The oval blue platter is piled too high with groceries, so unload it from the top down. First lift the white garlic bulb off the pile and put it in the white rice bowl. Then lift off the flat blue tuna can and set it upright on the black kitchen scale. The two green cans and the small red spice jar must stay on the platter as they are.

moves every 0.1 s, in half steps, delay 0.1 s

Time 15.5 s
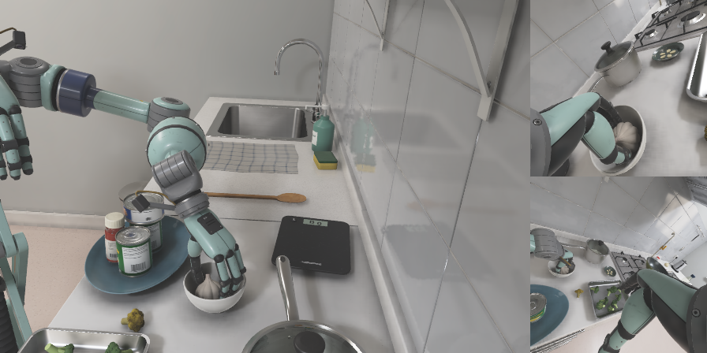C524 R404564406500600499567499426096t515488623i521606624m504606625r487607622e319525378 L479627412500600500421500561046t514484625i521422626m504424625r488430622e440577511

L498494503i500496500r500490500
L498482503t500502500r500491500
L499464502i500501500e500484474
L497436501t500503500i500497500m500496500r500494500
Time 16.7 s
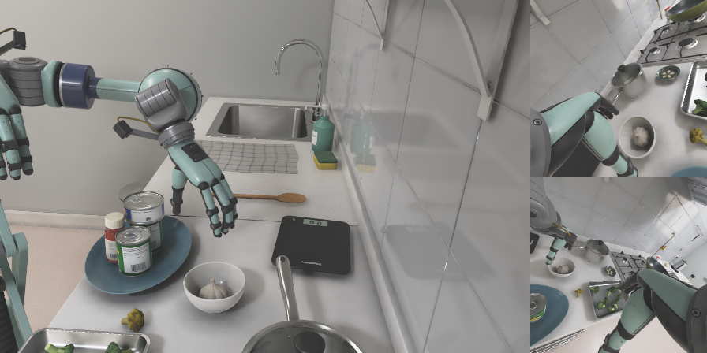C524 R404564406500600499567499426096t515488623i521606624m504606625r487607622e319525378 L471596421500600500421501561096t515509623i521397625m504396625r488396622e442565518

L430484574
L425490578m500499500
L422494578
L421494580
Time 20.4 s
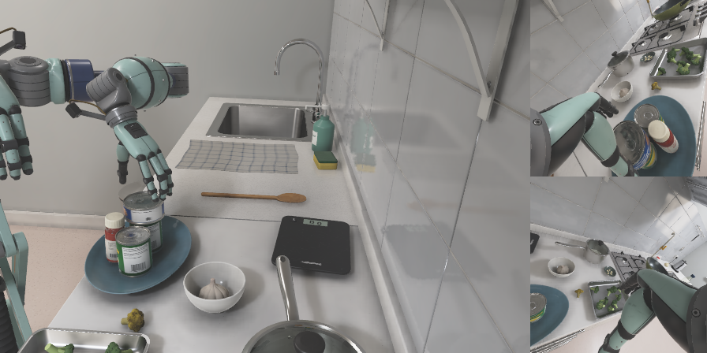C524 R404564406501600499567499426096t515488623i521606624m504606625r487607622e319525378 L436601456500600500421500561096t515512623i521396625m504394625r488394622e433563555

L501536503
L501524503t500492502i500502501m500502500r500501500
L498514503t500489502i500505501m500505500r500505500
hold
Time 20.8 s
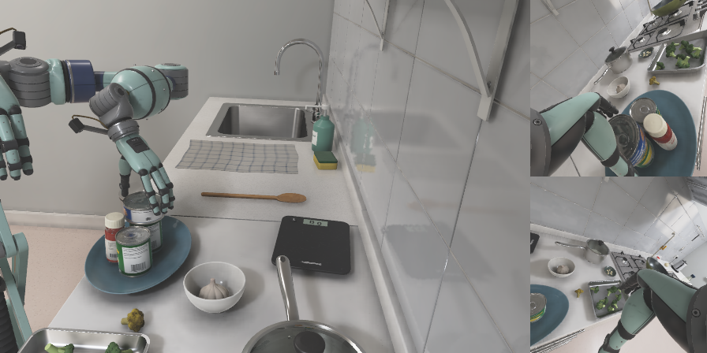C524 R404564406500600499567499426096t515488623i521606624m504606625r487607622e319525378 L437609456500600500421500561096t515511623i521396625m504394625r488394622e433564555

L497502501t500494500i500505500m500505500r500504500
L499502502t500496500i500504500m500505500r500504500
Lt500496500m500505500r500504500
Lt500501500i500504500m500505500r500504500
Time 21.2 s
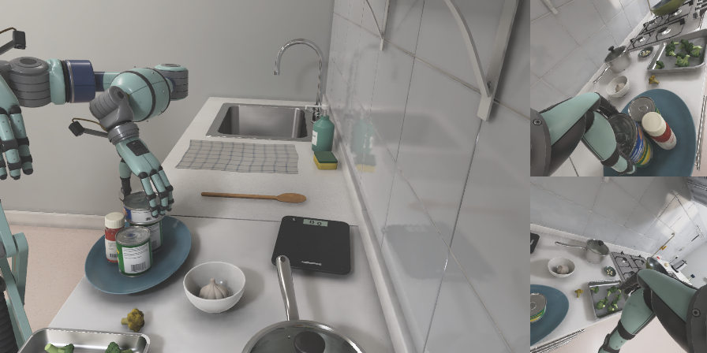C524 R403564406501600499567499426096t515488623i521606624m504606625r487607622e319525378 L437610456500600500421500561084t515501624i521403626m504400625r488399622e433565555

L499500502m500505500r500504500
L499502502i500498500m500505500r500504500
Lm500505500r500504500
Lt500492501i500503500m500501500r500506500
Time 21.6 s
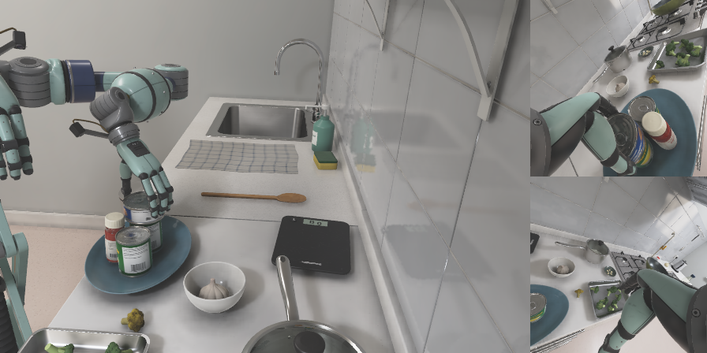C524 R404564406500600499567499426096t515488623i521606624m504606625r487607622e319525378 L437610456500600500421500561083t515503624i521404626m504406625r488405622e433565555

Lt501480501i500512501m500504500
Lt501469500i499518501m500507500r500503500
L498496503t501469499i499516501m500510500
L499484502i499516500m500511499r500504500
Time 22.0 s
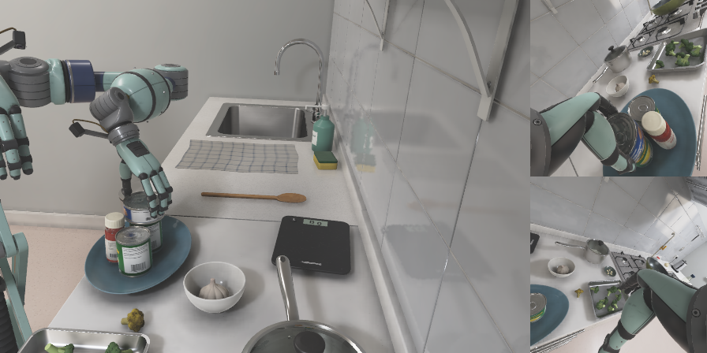C524 R403564406501600499567499426096t515488623i521606624m504606625r487607622e319525378 L437610456500600500421500561078t515499625i521407626m504406625r488410622e433565555

L502468501
L515454503i500517500
L534448503t500471498r500504500
L560462503
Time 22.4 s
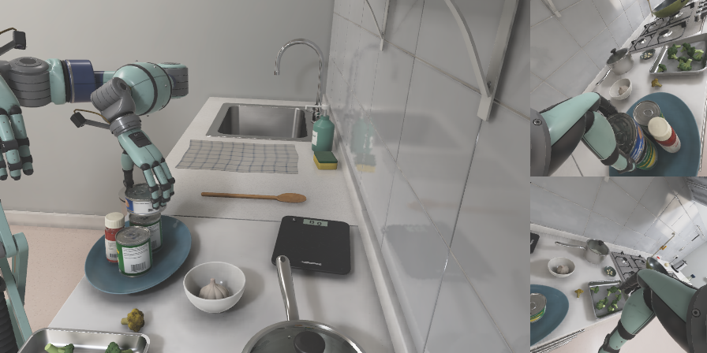C524 R404564406500600499567499426096t515488623i521606624m504606625r487607622e319525378 L439604456500600500421500561077t516499625i521407626m504406625r487410622e433564556

L583480504
L598496504
L604502506
L604504506
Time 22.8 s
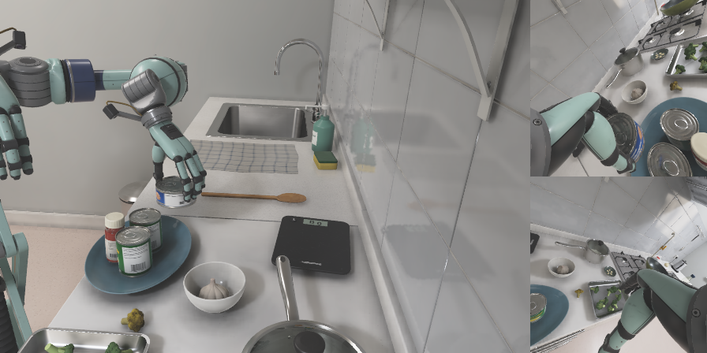C524 R404564406501600499567499426096t515488623i521606624m504606625r487607622e319525378 L454600457500600500421500561077t515499625i521408626m504406625r487411622e432563557

L604504506
L602504505
L602504505
L604504506e525508440
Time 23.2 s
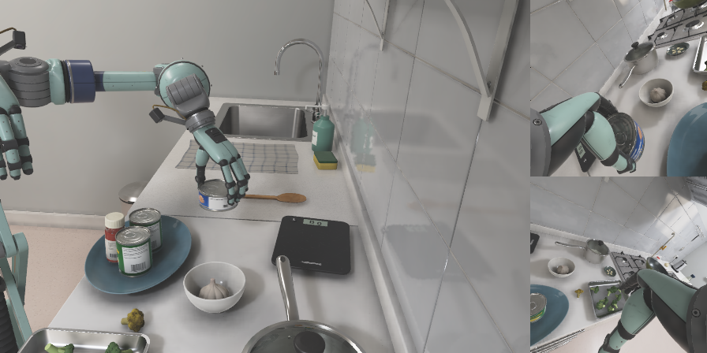C524 R404564406501600499567499426096t515488623i521606624m504606625r487607622e319525378 L480602457499600500421500561077t515499625i521408626m504406625r487411622e433564554

L604504506501500498500e525504437
L602504505e526506428
L600504504e526512417
L600506504
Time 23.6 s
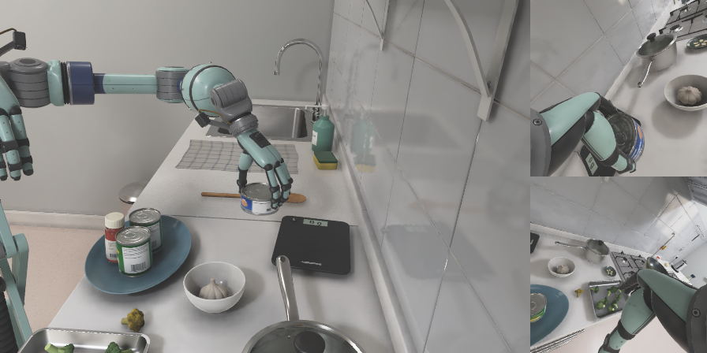C524 R404564406500600499567499426096t515488623i521606624m504606625r487607622e319526378 L499603458499600500421499561077t515499625i521408626m504406625r487411622e437564546

L596512503
L582526503t499471498i499516500m500510500r501504500
L567534503
L547548505
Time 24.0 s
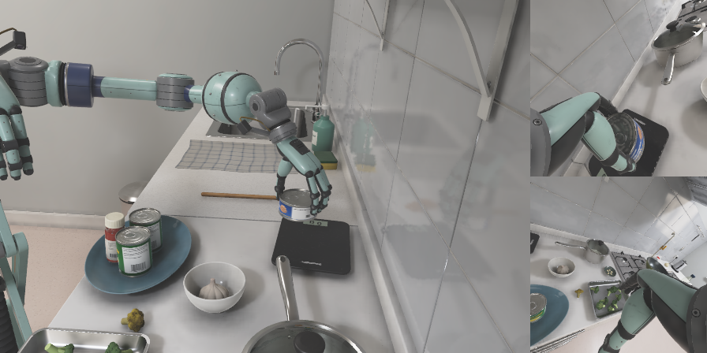C524 R404564406501600499567499426096t515488623i521606624m504606625r487607622e319525378 L522607459499600500421499561077t515499625i521408626m504406625r488411622e440566532

L530558505
L513556502
L502546501
L494526501
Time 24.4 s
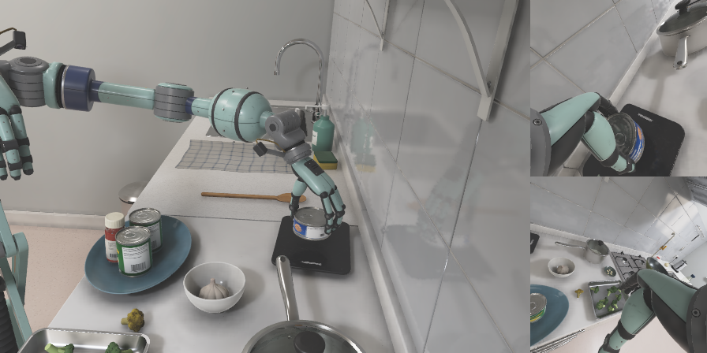C524 R404564406500600499567499426096t515488623i521606624m504606625r487607622e319525378 L529619459500600500421500561077t515499625i521408626m504406625r488411622e441570522

L493508503500500500500
hold
hold
hold
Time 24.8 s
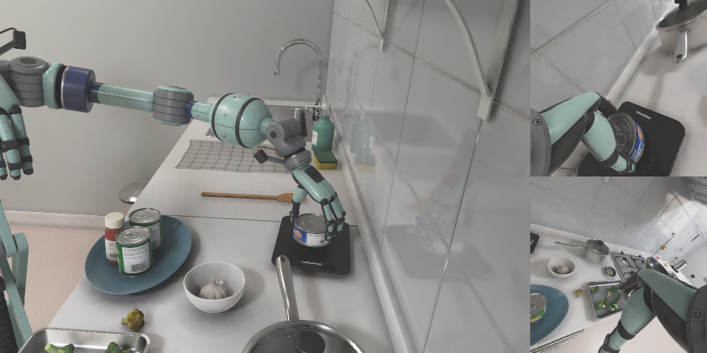C524 R404564406500600499567499426096t515488623i521606624m504606625r487607622e319525378 L530622459499600500421499561077t515499625i521408626m504406625r488411622e441572521

hold
L492504504
L492514504
L491520503
L492520502
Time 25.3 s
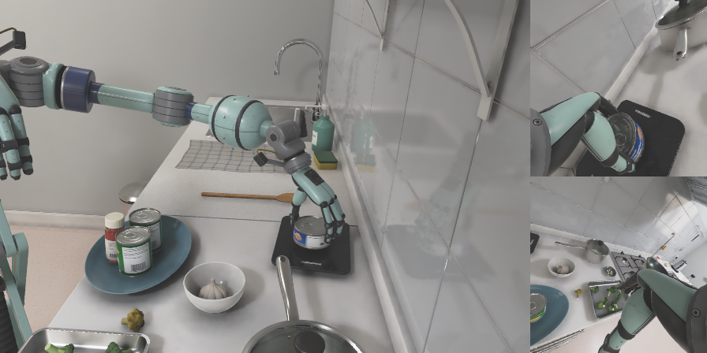C524 R404564406500600499567499426096t515488623i521606624m504606625r487607622e319525378 L530624459500600500421499561077t515499625i521408626m504406625r488411622e441572521

L492516502
L491510503
L492504504
hold
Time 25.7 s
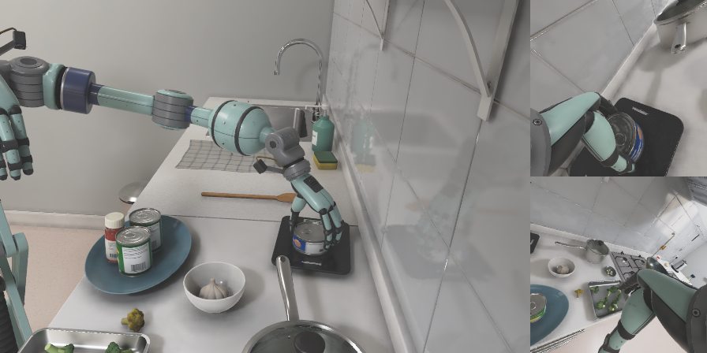C524 R404564406500600499567499426096t515488623i521606624m504606625r487607622e319525378 L530627459500600500421500561077t515499625i521408626m504406625r488411622e440574520

R498498503
hold
L492502504t500478500i499511501m501507500r500503500
L492500504t500492500i500504500m500502500r500501500
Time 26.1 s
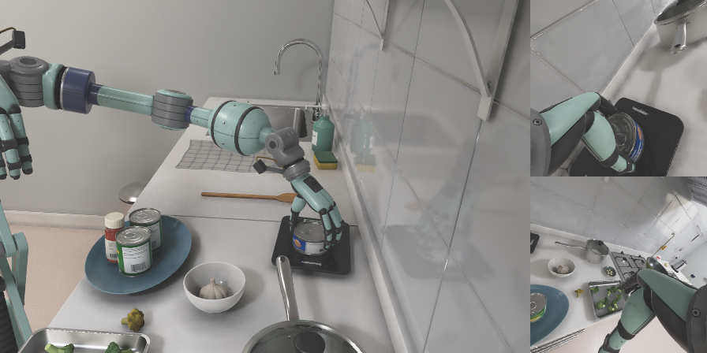C524 R403564406501600499567499426096t515488623i521606624m504606625r487607622e319525378 L530628459500600500421500561077t515499624i521408626m504406625r488411622e440574520

Lt500501500i500499500m500499500r500499500
L492498504
L492496504i500499500m500499500r500499500
L492486504t500500501i500499500m500499500r500499500
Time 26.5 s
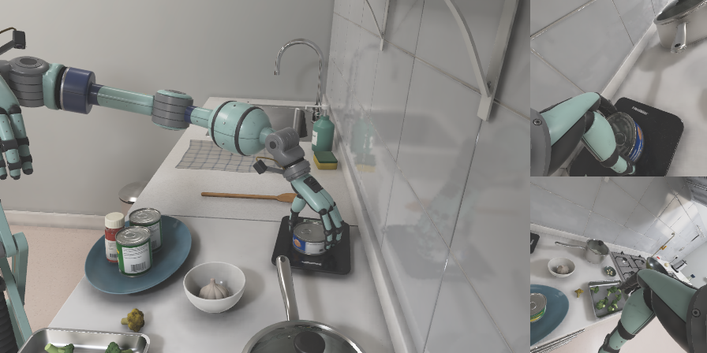C524 R403564406500600499567499426096t515488623i521606624m504606625r487607622e319525378 L530628459500600500421500561081t515502624i521406625m504405625r487410622e440574520

L492474504t500502500i500497500m500497500r500497500
L493456503t500507500i500493500m500494500r500491500
L492442502t500509498m500491500r500490500
L487428506t500508498i500493499m500492500r500488500
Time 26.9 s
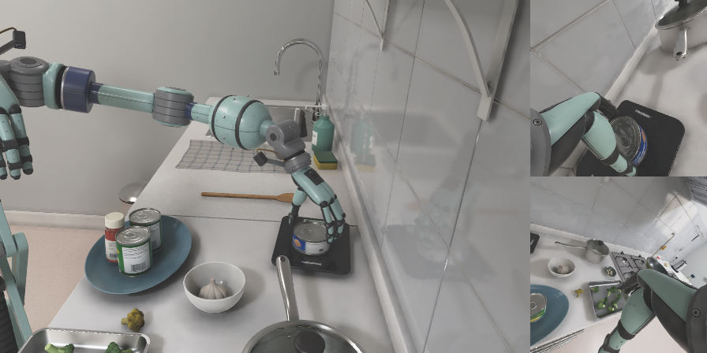C524 R403564406500600499567499426096t515488623i521606624m504606625r487607622e319525378 L530622459500600500421500561091t515506625i521400625m504400625r487404622e441573521

L480420513i500495499e503464495
L470426523r500495500e501470513
L464440529
L468460527r500499500
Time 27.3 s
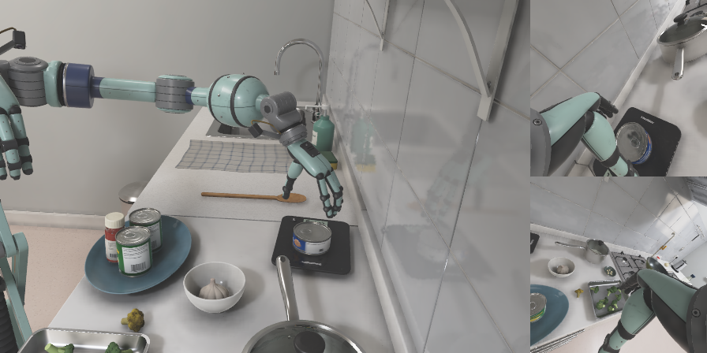C524 R404564406500600499567499426096t515488623i521606624m504606625r487607622e319525378 L526608461500600500421500561096t515512623i521394624m504394625r487394622e441566528

L475476520
L486488510
L492496504
hold
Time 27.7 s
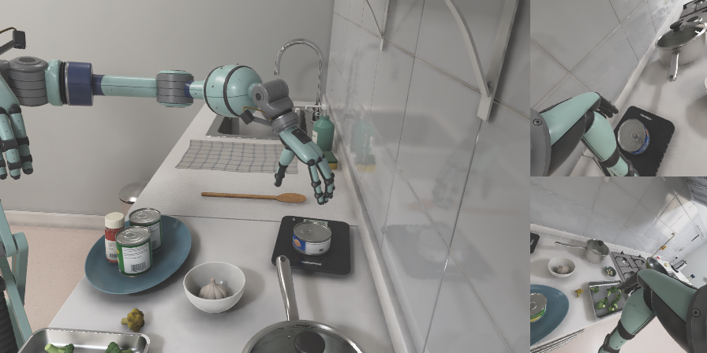C524 R403564406500600499567499426096t515488623i521606624m504606625r487607622e319525378 L522602465500600500421500561096t515512623i521394624m504394625r487393622e440565535

hold
hold
hold
hold
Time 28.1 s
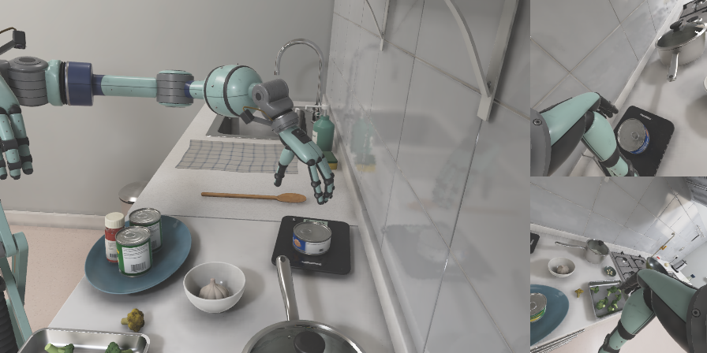C524 R403564406500600499567499426096t515488623i521606624m504606625r487607622e319525378 L522602465500600500421499561096t515512623i521394624m504394625r487393622e440565536

hold
hold
hold
hold
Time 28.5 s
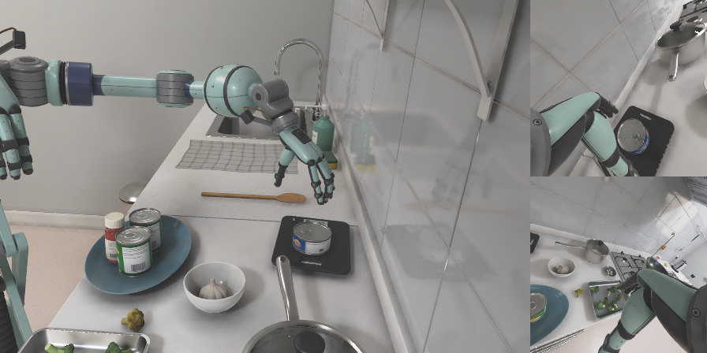C524 R403564406500600499567499426096t515488623i521606624m504606625r487607622e319525378 L522603465500600500421499561096t515512623i521394624m504394625r487393622e440565535

hold
hold
hold
hold
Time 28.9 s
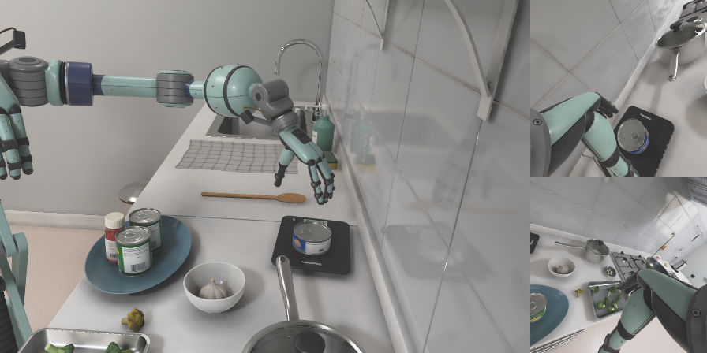C524 R403564406500600499567499426096t515488623i521606624m504606625r487607622e319525378 L522603465500600500421499561096t515512623i521394624m504394625r487393622e440565535

done
